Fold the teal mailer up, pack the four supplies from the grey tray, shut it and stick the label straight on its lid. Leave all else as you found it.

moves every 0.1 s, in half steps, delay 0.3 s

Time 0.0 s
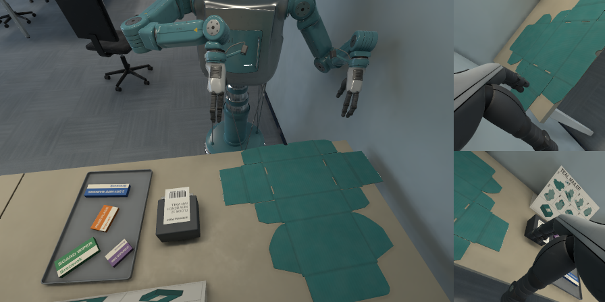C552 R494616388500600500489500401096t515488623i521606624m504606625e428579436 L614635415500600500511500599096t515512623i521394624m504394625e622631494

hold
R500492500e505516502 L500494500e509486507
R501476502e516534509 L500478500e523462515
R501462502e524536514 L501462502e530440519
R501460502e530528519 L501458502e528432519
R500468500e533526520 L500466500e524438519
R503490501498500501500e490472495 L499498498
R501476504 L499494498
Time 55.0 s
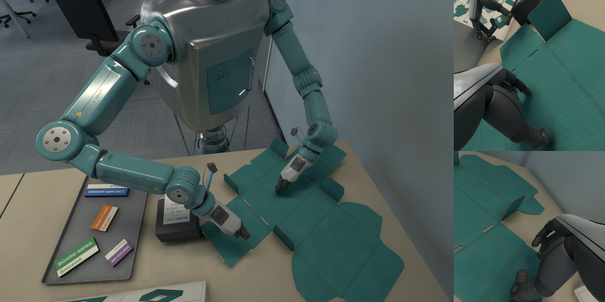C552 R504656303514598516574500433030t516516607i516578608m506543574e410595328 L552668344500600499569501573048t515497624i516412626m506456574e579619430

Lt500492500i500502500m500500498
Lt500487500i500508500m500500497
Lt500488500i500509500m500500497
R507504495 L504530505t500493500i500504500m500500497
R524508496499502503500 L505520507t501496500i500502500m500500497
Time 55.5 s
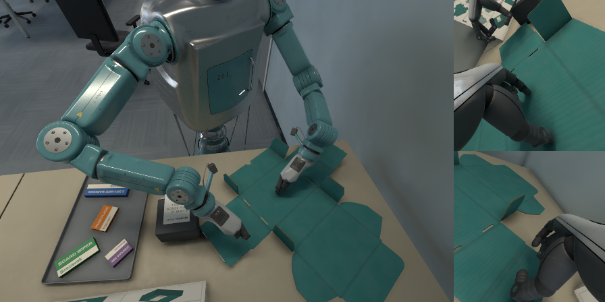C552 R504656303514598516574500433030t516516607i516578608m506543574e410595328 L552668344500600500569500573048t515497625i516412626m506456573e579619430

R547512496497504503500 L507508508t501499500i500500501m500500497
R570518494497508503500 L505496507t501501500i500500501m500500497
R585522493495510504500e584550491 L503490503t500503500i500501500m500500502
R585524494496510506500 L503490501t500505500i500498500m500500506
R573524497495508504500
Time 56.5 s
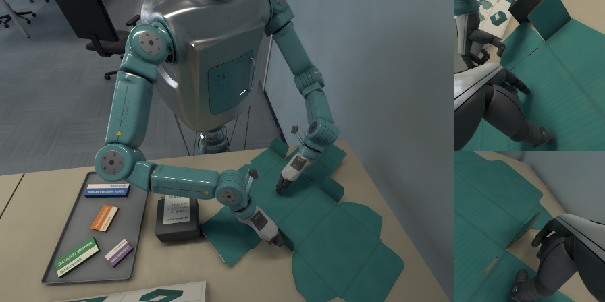C552 R528663301511599510568500427030t516516607i516578608m506543574e434610327 L553666345502600503568497573049t515497625i515409626m506456574e580618429

R516536509 L498500501
R509528507
R509518507
R512506510 L501500504
R523500517 L512500510
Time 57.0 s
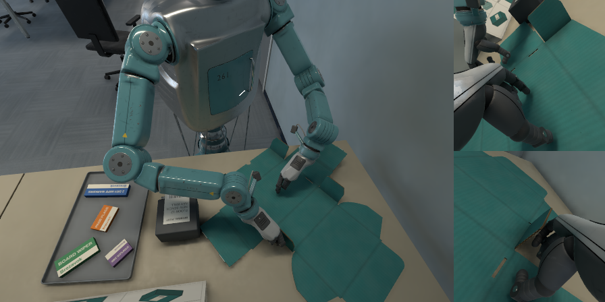C552 R531669302511599509567500426030t516516607i516578608m506543574e437613328 L553666345502600503568496573050t515497625i515409626m506456574e580618429

R534500528 L525500521
R540500534 L536500529
R543500537 L542502534
R543500535 L540500534
R539500531 L537500531
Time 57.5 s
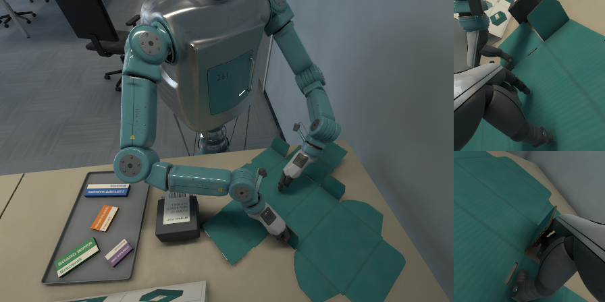C552 R537671307511599509567500426030t516516607i516578608m506543574e442616330 L556666348502600503568497573050t515497625i515409626m506456574e582619432

R528500524 L527502522
R516500513 L516500513
R494492494 L508500505
R471480479e472482481 L503502501
R443470472502498499500 L500510500
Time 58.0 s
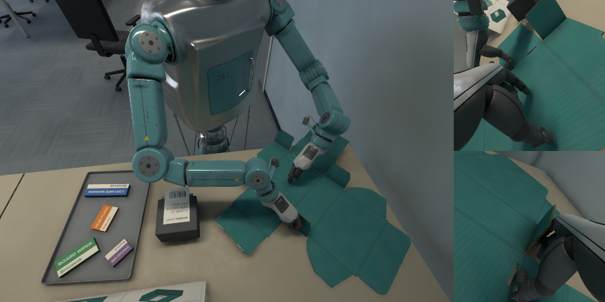C552 R546670315511599509567500426030t516516607i516578608m506543574e451620333 L566666356502600502568497573050t515497625i515409626m506456574e588619440

R420468474504496499500 L500516500
R407468483503496497500 L500520500
R400470490503496497500 L498522501
R399472492505496496500 L499528503
R404474493505496496500 L501534502
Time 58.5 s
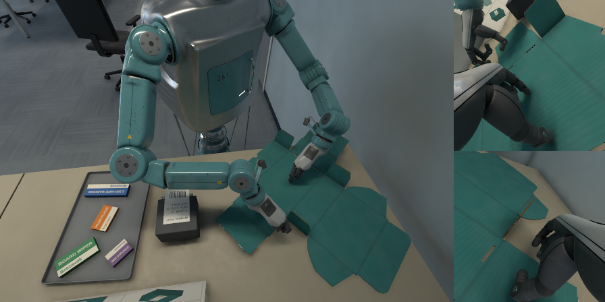C552 R533664310512599510569500427030t516516607i516578608m506543574e440615329 L566667356502600502568497573049t515497625i515410626m506456574e588619441

R421478493505496496500 L501534504
R442486493 Li499496500
R471494496 Li499495500
R492498496 Lt499499500i499494499
Li499493499
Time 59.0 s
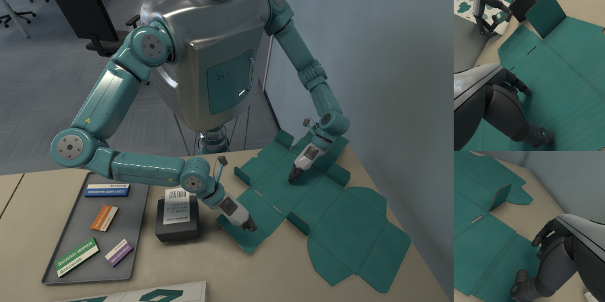C552 R508656309515598514571499430030t516516607i516578608m506543574e414601329 L566668355500600499568501573048t516498625i516413626m506456574e587620441

hold
Li499493500
Rt500499503i499503505 Li499492500
Rt502492512i499512514
Rt501482516i499522516 Li498491499
Rt497477512i501523510
Rt499481505i501514503 Li498490499
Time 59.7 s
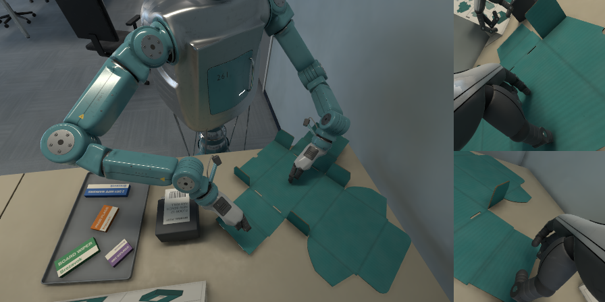C552 R506656309515598514571499430031t516515609i515580611m506543574e410597329 L566668355500600499568500573048t515497624i515412626m506456574e587620441

Rt500489500i501505499
Rt500495499 Li499489499
Ri500501500
Lt499500499i499489498
hold
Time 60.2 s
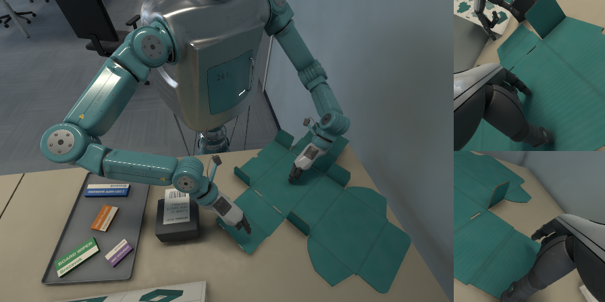C552 R506656309515598514571499430069t516489623i515604624m506543574e410597329 L566668355500600500569500573048t515497624i515411626m506456574e587620442

Li498488498
hold
Lt499501500
Li498488498
hold
Lt499501501i500497500
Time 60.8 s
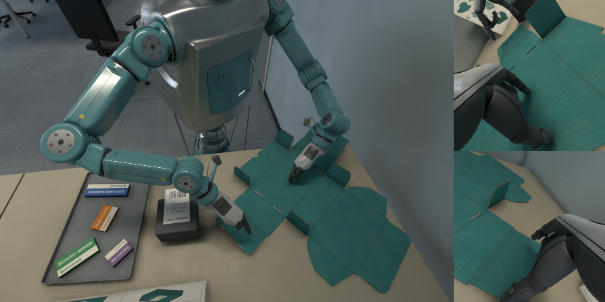C552 R506656309515598514571499430071t515488623i515606624m506543574e410597329 L566668356500600499569501573048t515496624i515410625m506456574e587620442

Li501501501
Li501504501
Li501505501
Rt500502501 Lt498499500i501506501
R495506491502498499500t500512502i500494502 Li502507501
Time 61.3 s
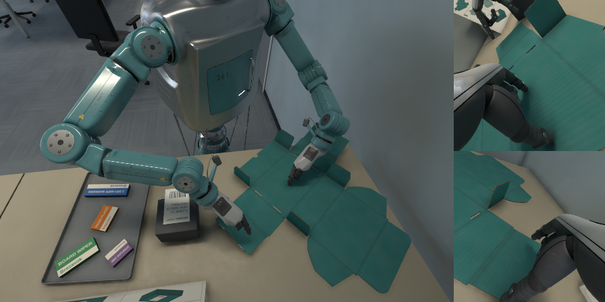C552 R506656308515598514571499430071t515488623i515606624m506543574e410597329 L566668355501600501568499573054t516498624i514402624m506456574e587620441

R485512478502494499500t500517502i500489502 Lt498498500i502508501
R471518462504490499500i500489501 Lt498497500i502510501
R459524447503488497500t500509500i500489500 Li502511502
R463534452503490497500t500509499i500490499 Li502512502
R478542470t500510499i500489500 Lt497495501i502513502
R493540486500498500500t500504500i500488500 Li503514502
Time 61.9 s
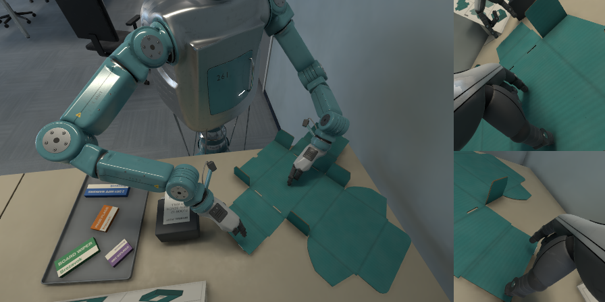C552 R502658304515598516574500433051t516503625i515595626m506543574e408595329 L566668355501600500568499573055t516499624i514403624m506456574e587620441

R499534496t500504500i500494500 Lt498494501i503515502
R506522504t500503500i500495500 Li503516502
R514510510t500510499i500491499m500500499 Lt497493501i502517502
R517498513t499500500i500499500m500500499 Lt497492500i502518501
R512490510t500505500i500494500 Li503519501
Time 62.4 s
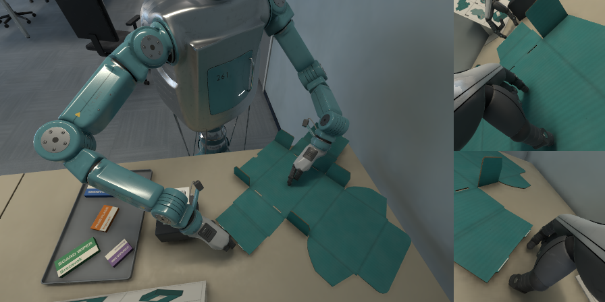C552 R497667297516597518577500437034t516512625i515579625m506543574e408595330 L566668355501600500568499574055t516500624i514404624m506456574e587620441

R511480507t500498500i500504500m500500501 Lt497491500i503520501
R512474509t500499500m500500501e500486494 Lt498491500i503519501
R516472513i500504500 Lt498491500i502519501
R521468516i500503500
R527468522i500503501
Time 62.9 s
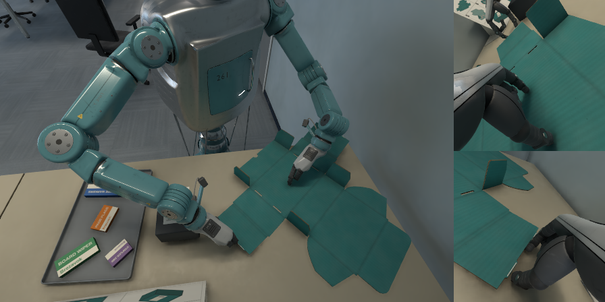C552 R500666300516597518577500436026t515518624i515574625m506543574e409596330 L566668354501600500568500574052t515499624i515407625m506456574e587620441

R532472529i500504501
R535478532i501503501 Lt500494501
R538486533 Lt500495501
R531508531504494499500
R521542529508490497500 Lt501496501
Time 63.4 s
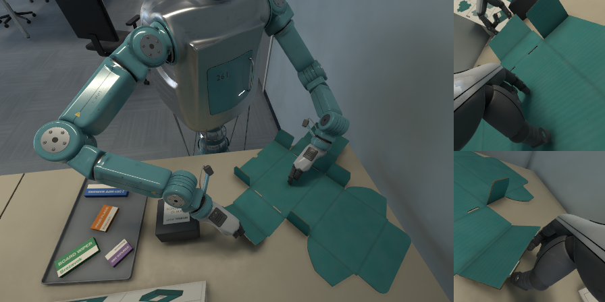C552 R504657305516597518577499436030t515516624i514578625m506543574e409594328 L565668354501600499568500573048t514496624i515409625m506456574e587620441

R513560525508490497500i501500500
R513562523505490496500i501499500 Lt502497500
R511540517 Lt502498500
R508508510i500499499 Lt503498500
R506486504i500499499 Lt503498500
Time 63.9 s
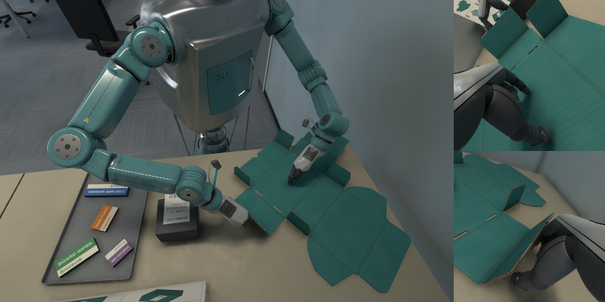C552 R510662313517596522580500440031t515516624i515580626m506543575e413600329 L565668354501600500568500573047t514495625i515410625m506456574e587620441

R506478504i500499499 Li501515501
R511470507 Lt504499500
R517464511
R524460519501498502500
R531458527501496502500i500500501 Lt504500500i501514500
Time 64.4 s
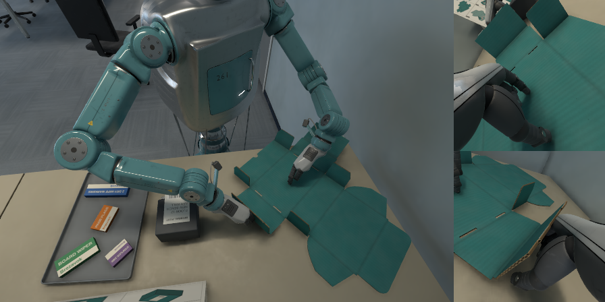C552 R512664315518596524581499442030t515516624i515578625m506543575e414602330 L565668354501600499568500573047t514496624i516410626m506456574e587620441

R543458535500492500500i501500501
R550464544500488500500 Lt504498500i501511500
R543460537499486503500 L507522514t501496501i500506500
R525450521497484503500 L507502514t500488500i500509500m500500499
R514428508491480505500e519468476 L511482517507492495500t501474498i502525498m500500497
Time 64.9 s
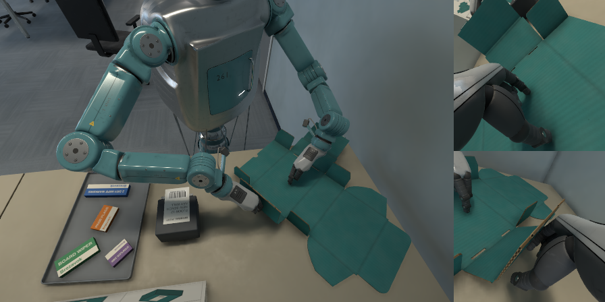C552 R518653321517596524583499444029t515516624i515577625m506543575e417602328 L565668354500600499568501573048t515496624i515411626m506456574e587620441

R510406505488476507500i500501500 L514464520503482497500t502461491i504538492
R517412511487472505500t500494500i500507500 L520460527500474500500t503459487i504538487m500500497
R520448514491476503500t500488500i499512500 L517472524498476501500t499512502i498488502m500500502
Rt500488500i499512500
hold
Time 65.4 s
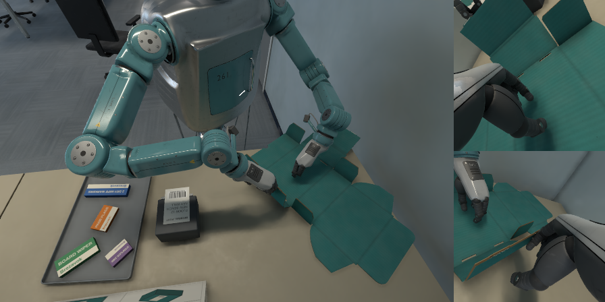C552 R525636327510598520591500458029t515516624i516577626m506543575e426598322 L568664358502600502564497577012t516472623i517434624m506456572e589619444

hold
Lm500500501
R500500500 L500500500
R500500500 L500500500
R506494504498496501500 L504496505500494500500
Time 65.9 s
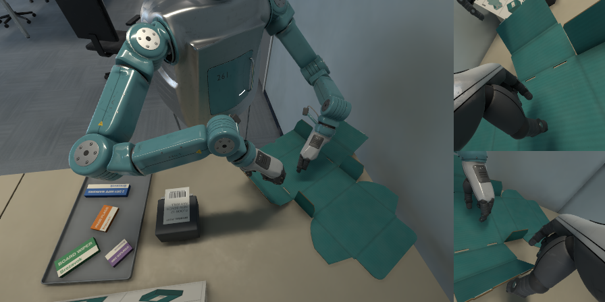C552 R527630328506598517595499468048t515503624i515590626m506543575e430597320 L570660361502600501555498583029t515483625i515423626m506456574e591619449

R514488510496488501500 L510492511500488500500
R529494521492480501500 L518484521499478503500
R546508532490470502500 L523476528499470503500
R557518541490466502500 L529474534499466503500
R560520542489464500500 L535476536499466503500
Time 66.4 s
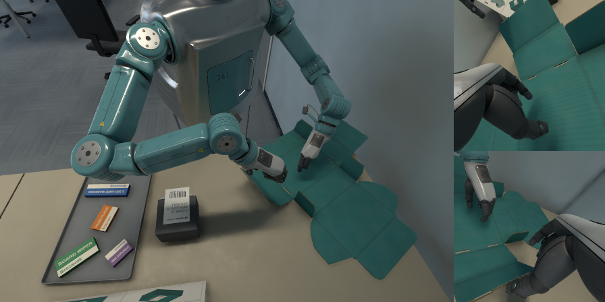C552 R529628329505599516596500472049t515503624i515591626m506543575e432596320 L571659362502600501551498586030t515485625i515422626m506456574e592619451

R557520541489464500500 L540480541500466506500
R556520541491464499500 L544480544501466508500
R556522541491466499500 L548482544501466508500
R555524540491466499500 L548482544501466508500
R547538534492464501500 L548482544499466509500
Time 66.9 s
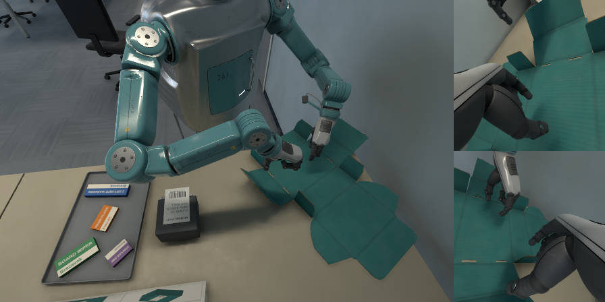C552 R543632339501600507600499503049t515503624i515591626m506543575e449600320 L579652371498600500523500597030t515485625i515422626m506456574e595618464

R537554531494462502500 L549482546499466509500
R529564528498464501500 L548484549501466508500
R527568526499464503500 L546488551502466510500
R525568523499466503500 L546496556498466511500
R523568522498468501500 L544502563496468512500
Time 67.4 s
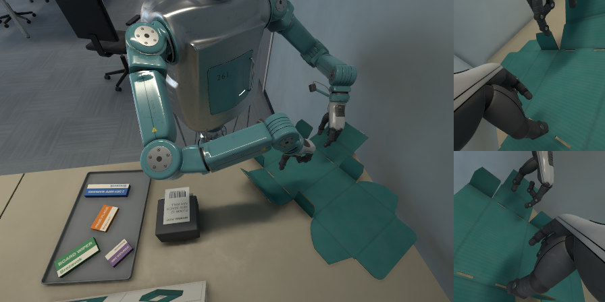C552 R556641349499600499593501536049t515503624i515591626m506543575e465604324 L592647383490599498491501600030t515485625i515422626m506456574e597614479

R514566514498478501500 L542506568495468515500
R506564506498490501500 L542508570495468515500
R501554502 L536508559495474510500
R500544500 L529506545496480508500
R500534500 L516504526498488505500
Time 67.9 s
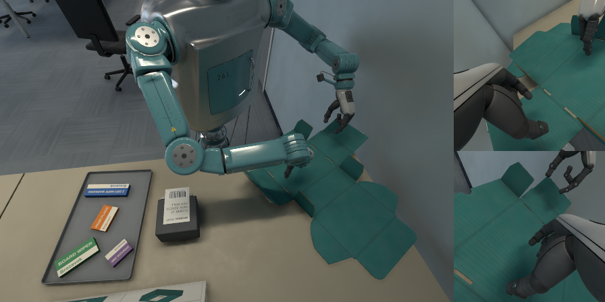C552 R562660354497600498579503562049t515503624i515591626m506543575e475609331 L604646399480598491460501592030t515485625i515422626m506456574e596607497

R497532499 L506502511
R495534498i500503500
R494532496i500504500
Ri500505500
hold
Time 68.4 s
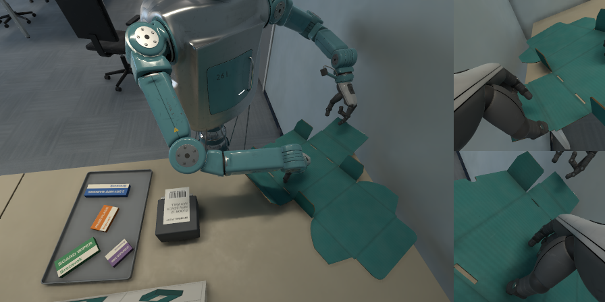C552 R563668355500600499578500563048t515503624i515588625m506543575e476612334 L609647409476596484446501584030t515485625i515422626m506456574e594598508

Ri500506499
hold
Ri500507499 L504502499
Ri499507500
Rt500499500i499507500 L504502499
Ri499508500
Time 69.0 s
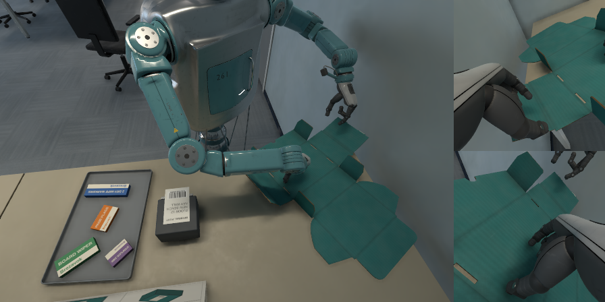C552 R563668355500600499578500563048t515503624i516588625m506543575e475612334 L610647409476596484446500584030t515485625i515422626m506456574e594599508

Ri499508500
Ri499509500 L504502499
L501502497500502500500t500495500i500505500
L495502498499512498500t500494500i500506500
Ri499510499 L485500499499524496500t500494500i500506500
Rt500498500 L477500500499536492500t500495500i500506500
Ri499511499 L470498500498546490500t500495500i500505500
L468498501498548490500t500498500i500502500
